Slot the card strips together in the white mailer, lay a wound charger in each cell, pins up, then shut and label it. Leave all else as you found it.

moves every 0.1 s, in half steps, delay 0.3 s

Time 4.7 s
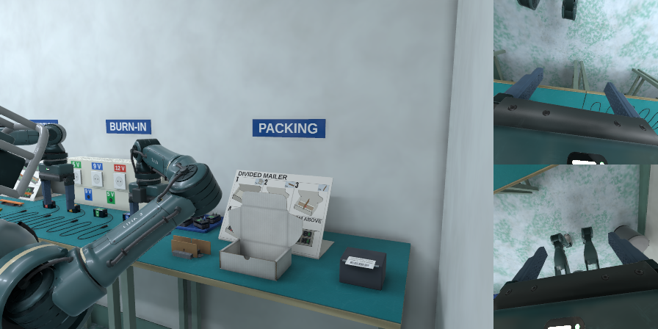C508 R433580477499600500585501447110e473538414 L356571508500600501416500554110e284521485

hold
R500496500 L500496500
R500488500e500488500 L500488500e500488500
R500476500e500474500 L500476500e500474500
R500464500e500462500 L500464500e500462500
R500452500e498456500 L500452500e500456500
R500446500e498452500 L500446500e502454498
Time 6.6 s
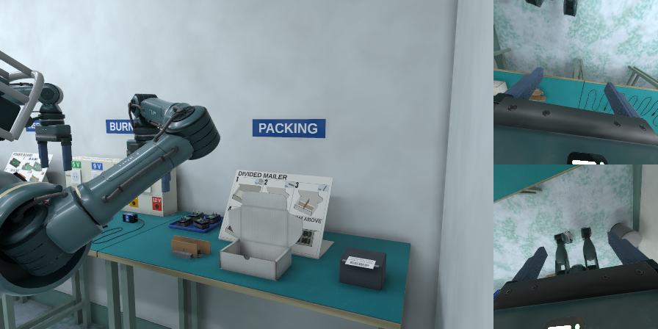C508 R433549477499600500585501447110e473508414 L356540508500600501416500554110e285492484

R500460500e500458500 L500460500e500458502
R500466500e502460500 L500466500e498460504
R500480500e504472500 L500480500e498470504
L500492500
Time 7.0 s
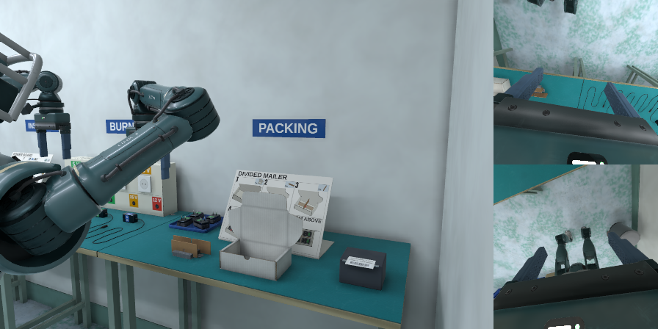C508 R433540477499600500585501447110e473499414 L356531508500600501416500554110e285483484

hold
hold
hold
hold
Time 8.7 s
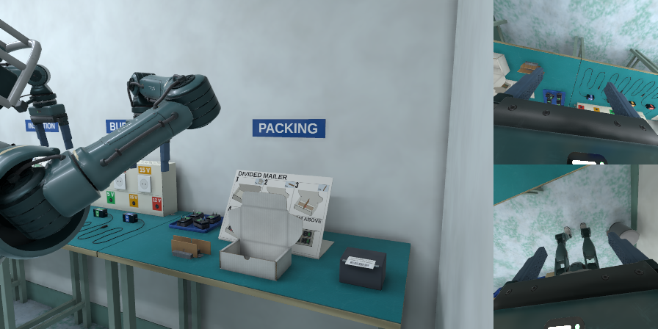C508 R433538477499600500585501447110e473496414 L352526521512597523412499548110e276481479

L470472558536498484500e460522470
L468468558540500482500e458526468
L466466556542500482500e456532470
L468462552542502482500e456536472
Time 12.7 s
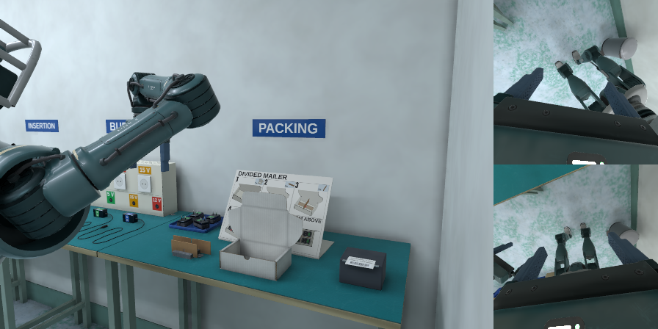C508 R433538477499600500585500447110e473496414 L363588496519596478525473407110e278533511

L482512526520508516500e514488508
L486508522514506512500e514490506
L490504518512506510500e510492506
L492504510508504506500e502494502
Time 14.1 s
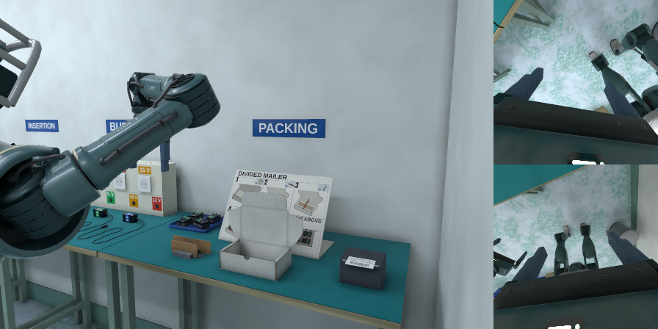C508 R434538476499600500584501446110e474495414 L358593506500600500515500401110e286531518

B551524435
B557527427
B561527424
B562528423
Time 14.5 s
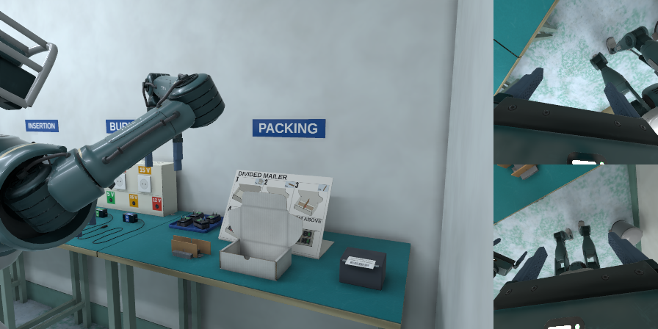C508 R446538483499600500576501435110e477495416 L375593523500600500501500400110e307531547

B563528422
B559527426
B555525431
B549522438
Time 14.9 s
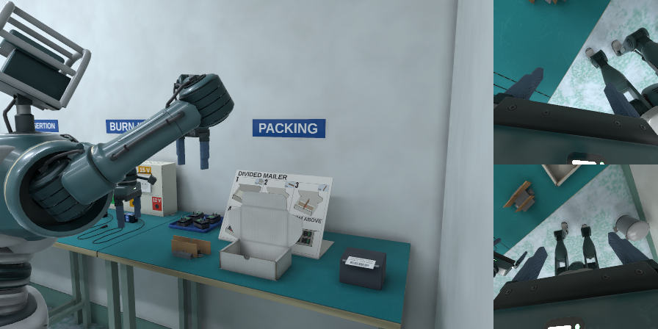C508 R466538490499600500560501420110e482495417 L406593544500600500479500402110e345531583

B542519447
B532515459
B521511472
B511506485
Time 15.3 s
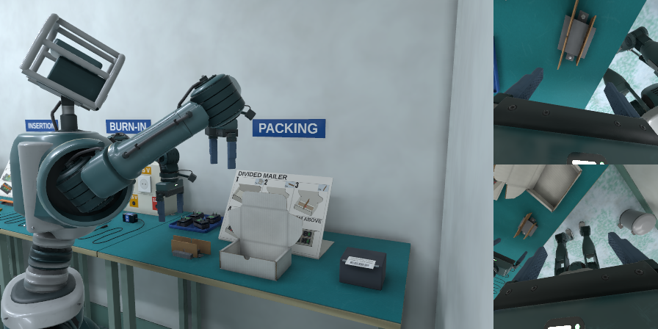C508 R485538492499600500543501410110e486495417 L436593557500600500460500408110e382531605

hold
hold
hold
hold
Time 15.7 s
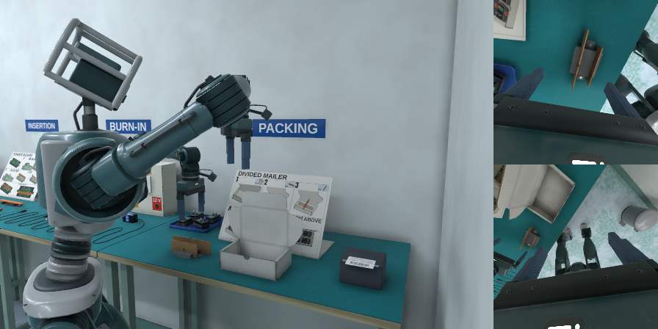C508 R492538491499600500536501407110e487495417 L448593560500600500454500411110e394531610

hold
R514510498500506500460 L500512498500500500460
R532522494500512500460 L502524496500500500460
R556540488500522500460 L504544494500502500460
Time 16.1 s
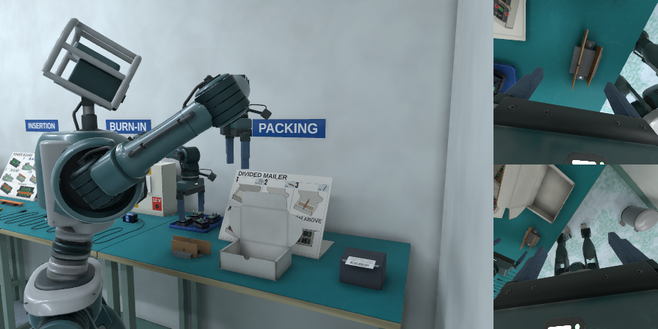C508 R492538491499600500537501407110e487495417 L448593559500600500454500411110e393531610

R574554484500530500460 L506558494500502500460
R584562485500534500460 L504552492500502500460
R586564485500534500460 L502536494500502500460
R586562485500534498460e512526500 L502518498500500500460
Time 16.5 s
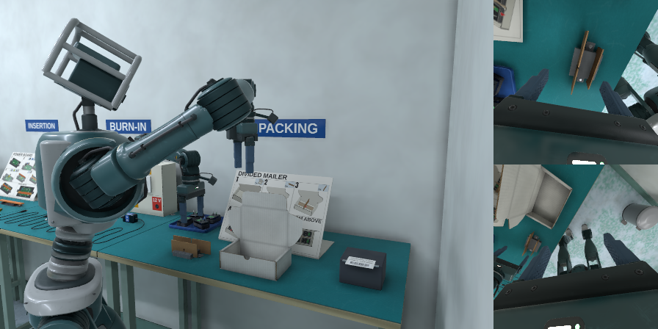C508 R500544489499600500526500403086e489500416 L448599559500600500453500412083e395534610

R586562485500536498461 L500506500500500500463
R586562485500534498500
R586562485500534500500
R584562485500534498500
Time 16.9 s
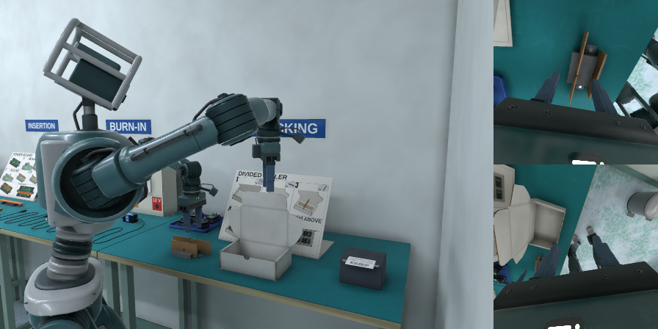C508 R518557486499600500501500400050e492506416 L449606558500600500453500412047e397536610

R586562485500536498500
R584562485500534498500
R580558485500532498500
R564546488500526498500
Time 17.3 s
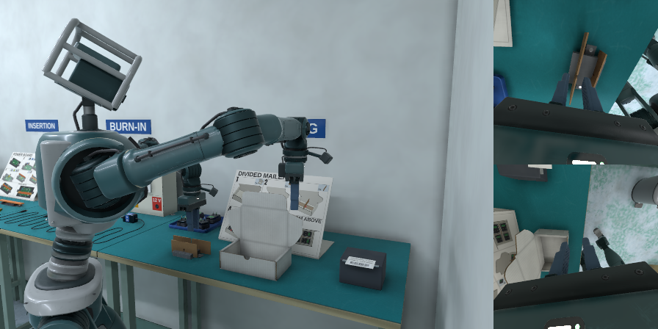C508 R536570482499600500476500403024e496514420 L449606558500600500453500412024e397536610

R544530492500518498500
R522514498
hold
R500500502502500500500
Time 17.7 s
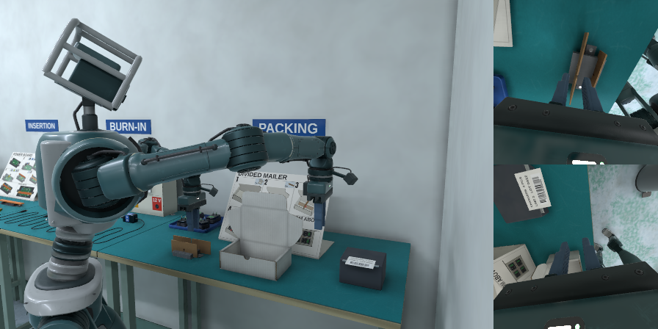C508 R551581479499600500456499410024e498521426 L449606558500600500453500412024e397536610

hold
L500502500
L494516500
L488532500500498500500
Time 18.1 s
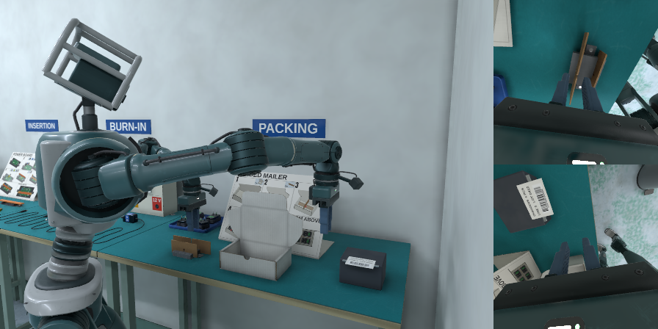C508 R552582478500600500454500411024e498522427 L449606558500600500453500412024e397536610

L486544500
L488548500500498500500
L494544500
L498536500e504508500
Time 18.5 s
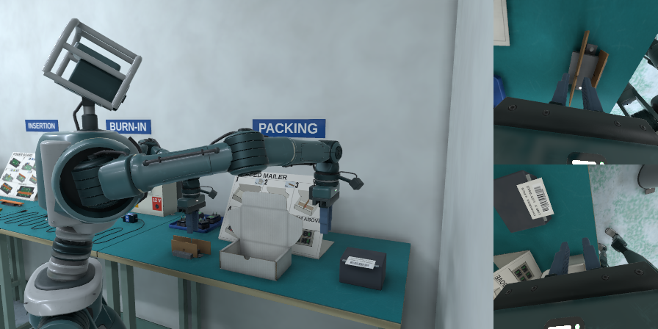C508 R552582479500600500454500411024e498522427 L447610558500600500453500412024e396539610

L500520500
L500508500
hold
L500500500500500500495
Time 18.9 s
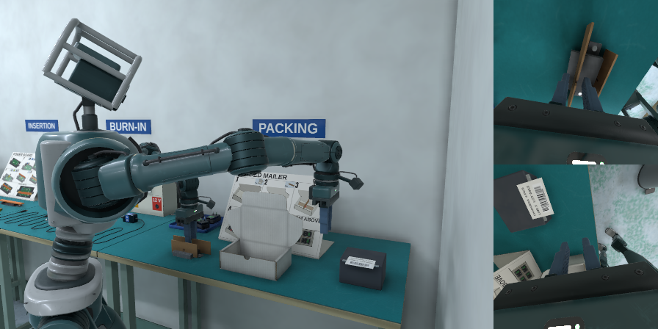C508 R552582479500600500454500411024e498522427 L446619558500600500454500411024e397541610

hold
L500500500500500500495
L500500500500500500495
L500500500500500500495
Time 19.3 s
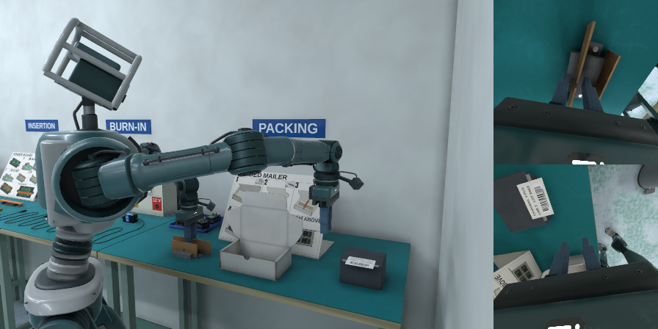C508 R552582479500600500454500411024e498522427 L446619558500600500454500411019e397541609

L500500500500500500496
L500500500500500500497
L500500500500500500497
hold
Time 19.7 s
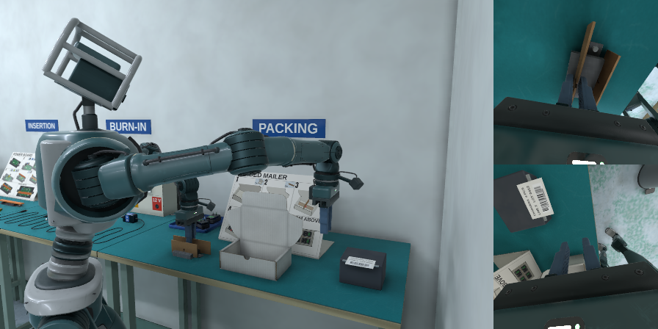C508 R552582478500600500454500411024e498522427 L446619558500600500454500411010e397541609

L500500500500500500497
hold
hold
L500500500500500500505
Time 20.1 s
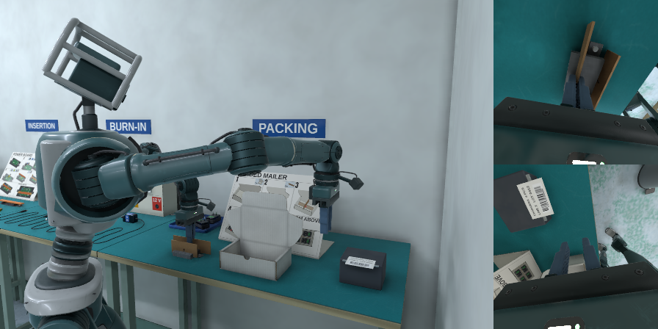C508 R552582478500600500454500411024e498522427 L446619558500600500454500411003e397541609

hold
hold
hold
hold
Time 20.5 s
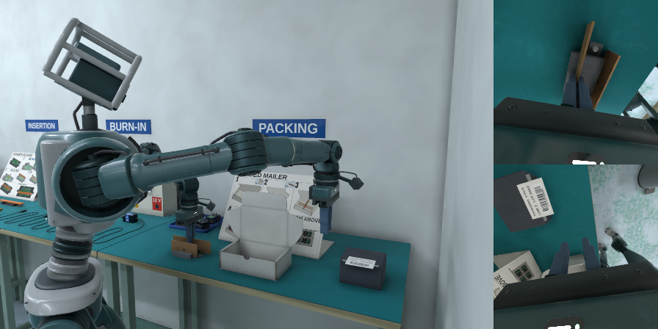C508 R552582479500600500454500411024e498522427 L446619558500600500454500411003e397541609

L500482500
L500460500
L500430500
L506414496
L530424480
L558446460e576472480
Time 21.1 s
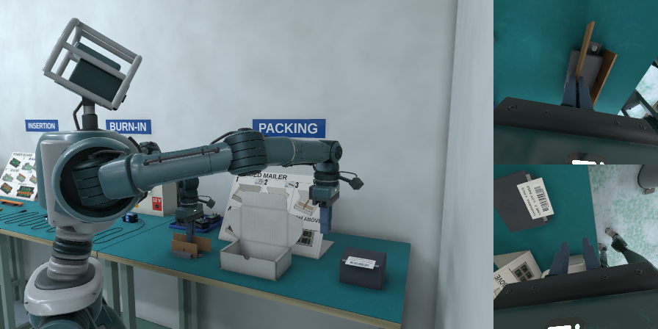C508 R552582479500600500454500411024e498522427 L446614558500600500454500411003e395538610

L576476443
L580494435
L576502429
L575504422498500498500
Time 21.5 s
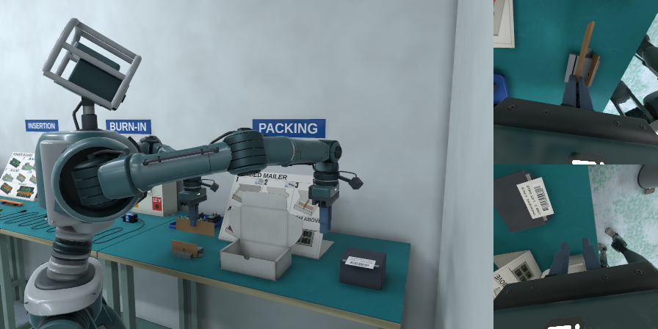C508 R552582479500600500454500411024e498522427 L454600552500600500454500411003e408533606

L575504422
L576502425
L582502433e576502433
L588502445e566498430
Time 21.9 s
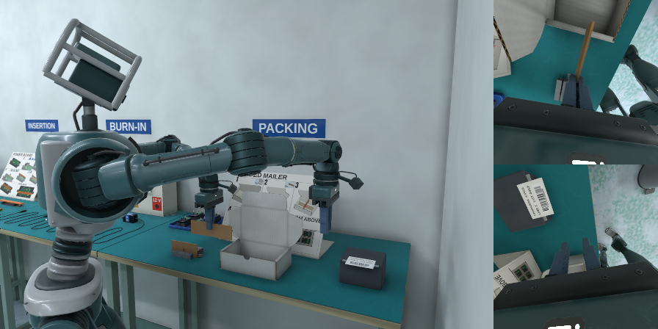C508 R552582479500600500454500411024e498522427 L470600537500600500454500411003e428534595

L596504459
L596504471
L578500483
L554502490
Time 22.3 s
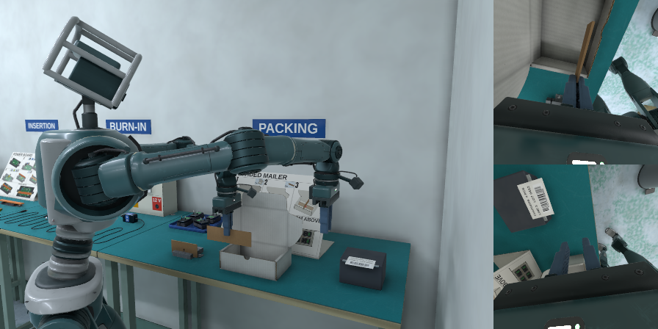C508 R552583478500600500454500411024e498522427 L487601524500600500454500411003e443535579

L528500498
hold
L500500502498500500500
hold
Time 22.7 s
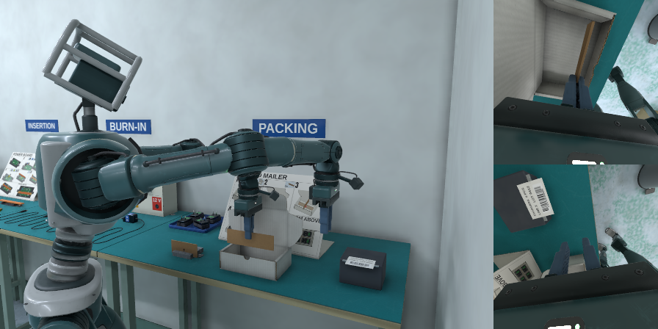C508 R552582478500600500454500411024e498522427 L502601520500600500454500411003e448536571

hold
hold
L506508510
L510518520502500498500
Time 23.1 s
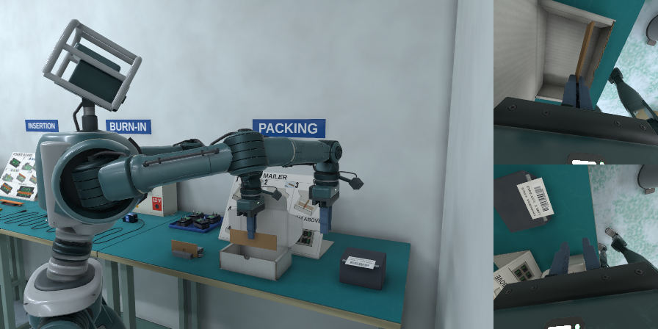C508 R552582479500600500454500411024e498522427 L502601520500600499454500411003e448536571

L512532524
L510540520
L506548512
L502552504
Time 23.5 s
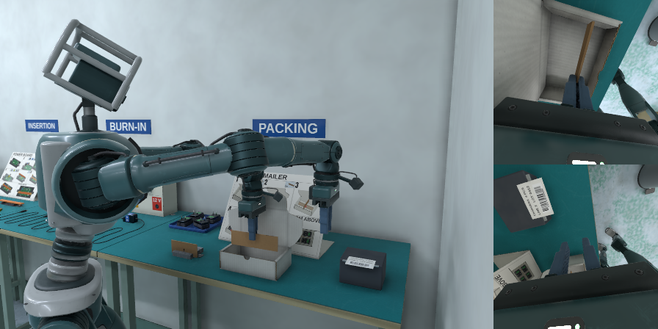C508 R552582479500600500454500411024e498522427 L503605523501600500454501411003e448538572

L500548500
L500536500
L500524500
L500518500500498500500
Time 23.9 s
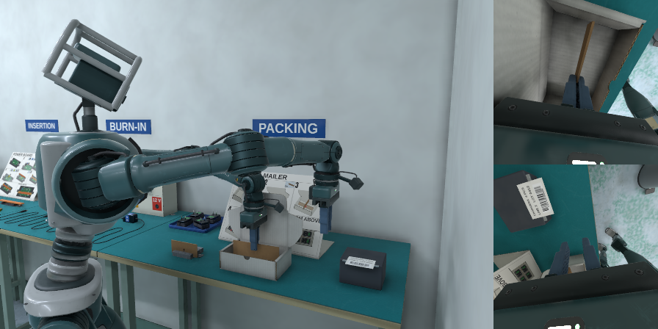C508 R552582479500600500454500411024e498522427 L504615525501600500454501411003e448543571

L500514500
L500510500
L500506500
L500504500500500500513
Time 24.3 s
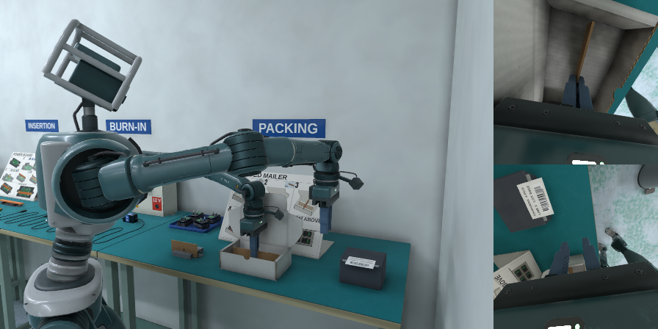C508 R552582479500600500454500411024e498522427 L504619525501600500455501411003e448545570

hold
hold
hold
hold
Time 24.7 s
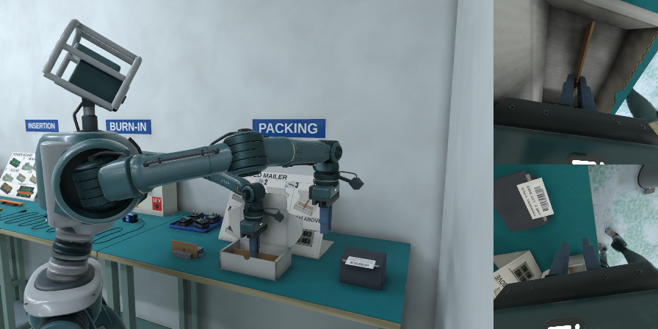C508 R552582479500600500454500411024e498522427 L504620525500600501455501411016e448546570

hold
hold
L500482500
L498462500500500500509
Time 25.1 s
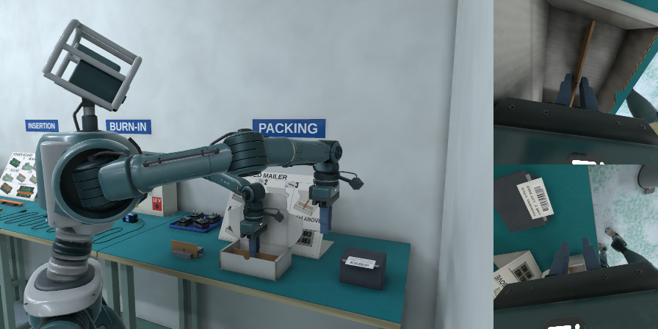C508 R552582479500600500454500411024e498522427 L504620525501600500455501411016e448546570

L486438504
L468430510
L440450522
L414480531
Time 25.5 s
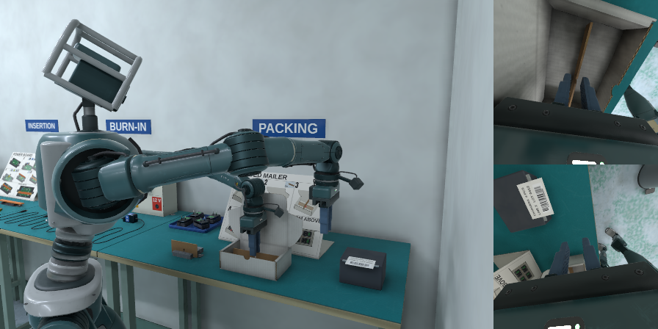C508 R552582478500600500454500411024e498522427 L503613525501600500455501411025e447542572

L402500535
L400504535500502502500
L400504535
L400504535e434490556
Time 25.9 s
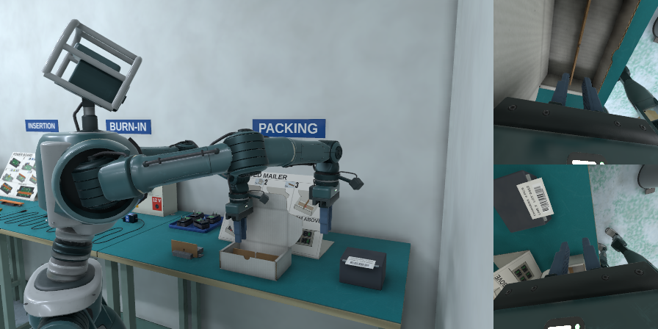C508 R552582479500600500454500411024e498522427 L487606531501600500455501411025e438538586

L400504535
L400504535
L400504535
L404504533
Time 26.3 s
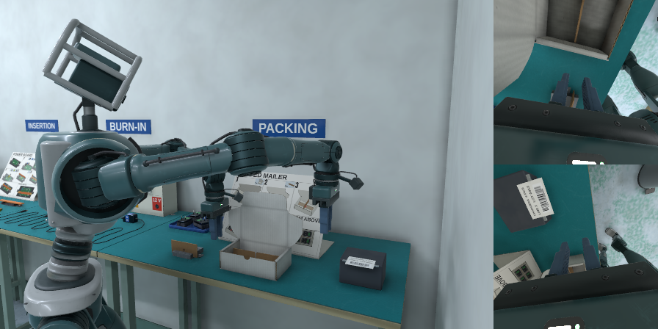C508 R552582479500600501454500411024e498522427 L467606538501600500454501411025e424536598

L424504528
R500500500 L448502518
L474502508
hold
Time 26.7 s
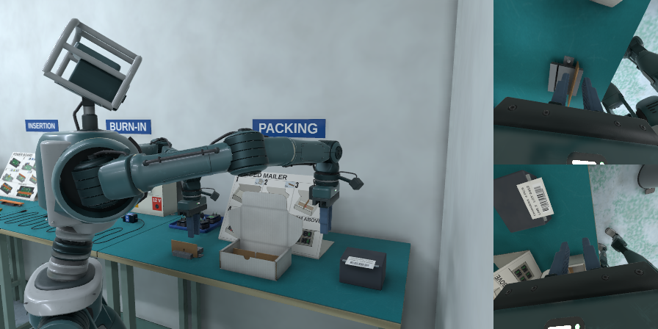C508 R552582479500600500454500411024e498522427 L448607545501600500454500411025e407537607

L500500500
hold
L500502500
L502514500
L502530502
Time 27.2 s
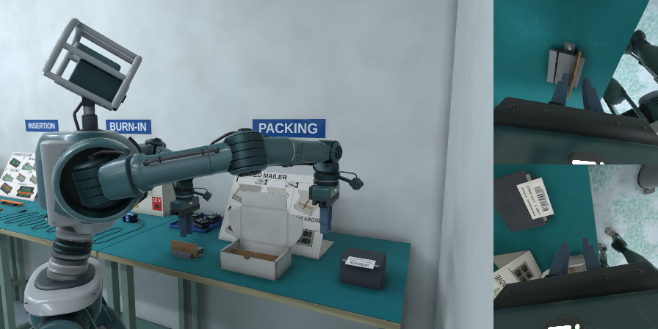C508 R552582479500600500454500411024e498522427 L444607546500600500454500411025e404537608

L502540502
L500544502
L500540500e510514494
L502532500
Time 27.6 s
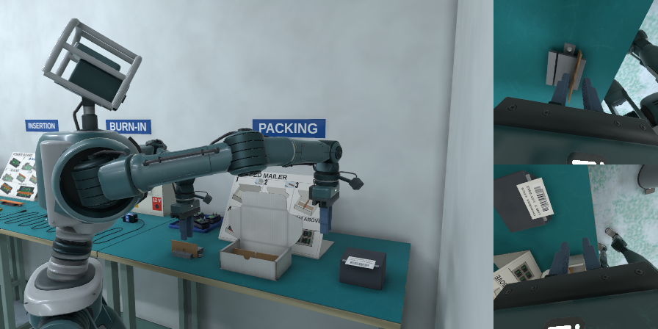C508 R552582479500600500454500411024e498522427 L445612547500600500454500411025e405539607

L502518500
hold
hold
L500500500500500500495
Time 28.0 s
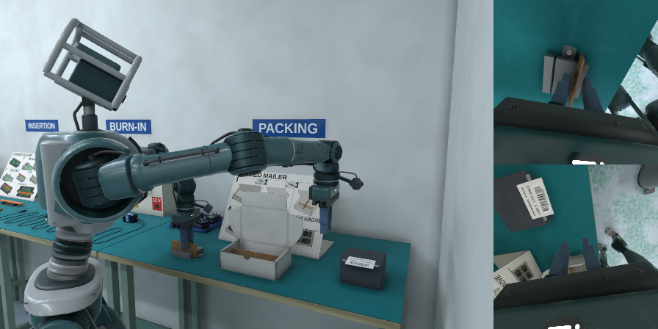C508 R552582478500600500454500411024e498522427 L445619547500600500454500411025e406542607

hold
L500500500500500500495
hold
L500500500500500500495
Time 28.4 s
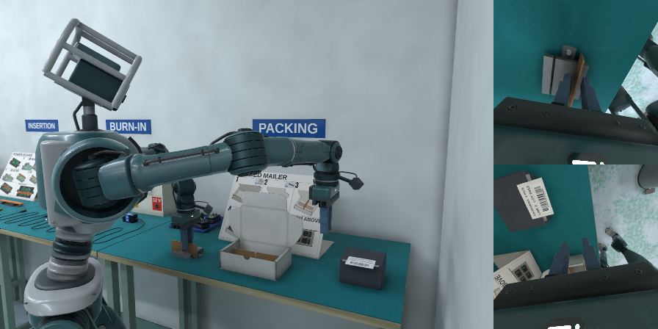C508 R552582479500600500454500411024e498522427 L445619547500600500454500411020e406542607

hold
L500500500500500500497
hold
L500500500500500500497
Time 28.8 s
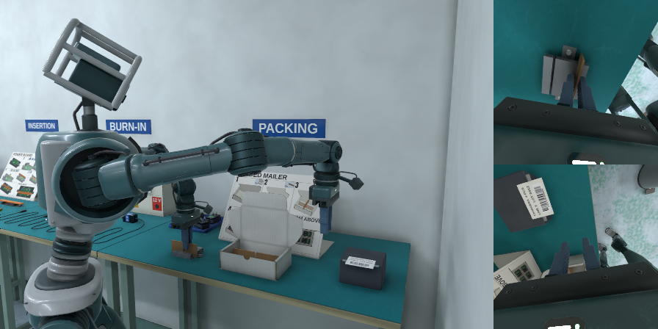C508 R552582479500600500454500411024e498522427 L445619547500600500454500411009e406542607

hold
hold
L500478500500500500505
L500454500
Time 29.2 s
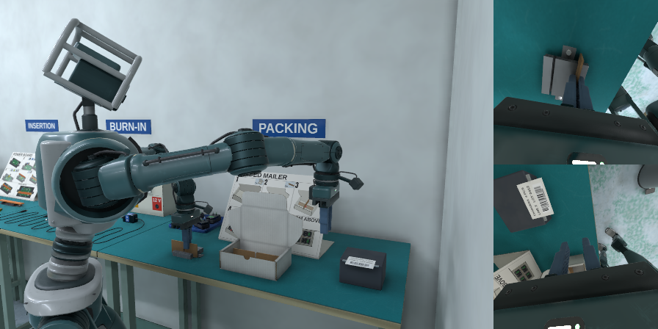C508 R552582479500600500454500411024e498522427 L445619546500600500454500411002e406542607

L502424498502504500500
L512408494500510500500
L540424482500532500500
L572458468500556502500e572468472
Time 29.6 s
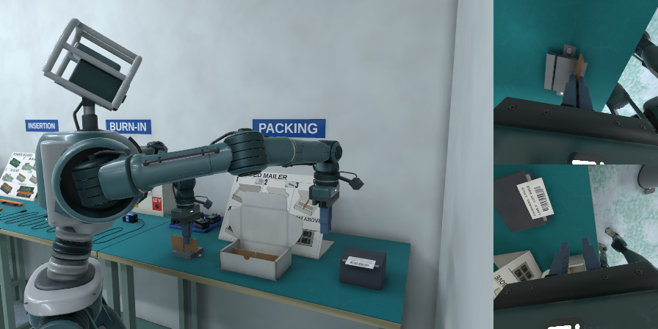C508 R552582479500600500454500411024e498522427 L445610546500600500453500412002e405538607

L594486459502572500500
L602500457502578498500
L602506455500580498500
L600504457500578498500
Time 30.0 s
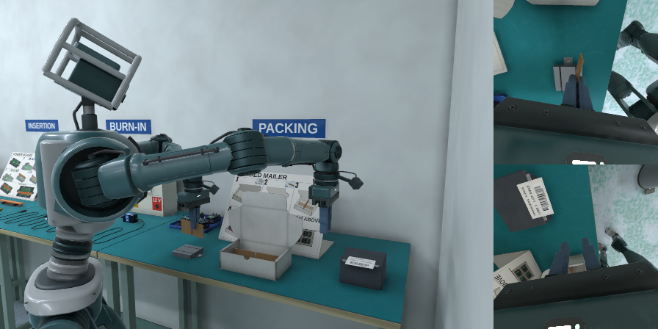C508 R552582479500600500454500411024e498521427 L458599541499600500426500433002e417531602

L602504457500578496500
L602504457500578496500
L602506457500580498500
L598506459500576498500
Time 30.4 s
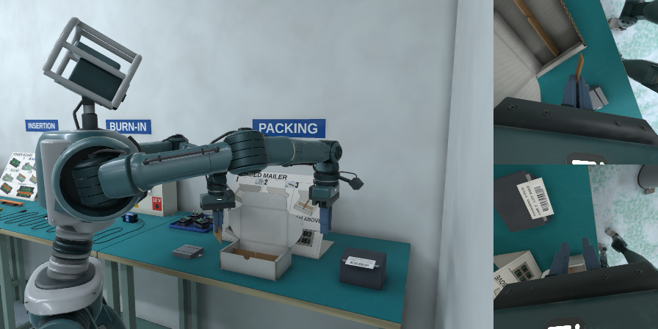C508 R552582479500600500454500411024e498521427 L479600531499600501401499484002e434533589

L580506467500562496500
L556504476500544496500
L530502488500524498500
hold
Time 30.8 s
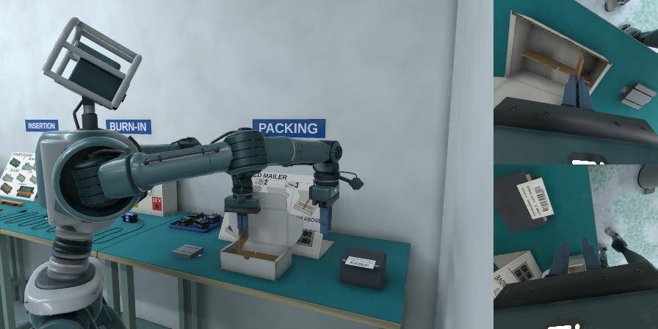C508 R552582478500600500454500411024e498521427 L498601522499600500407499536002e446535574

hold
hold
hold
L502512502502500498500
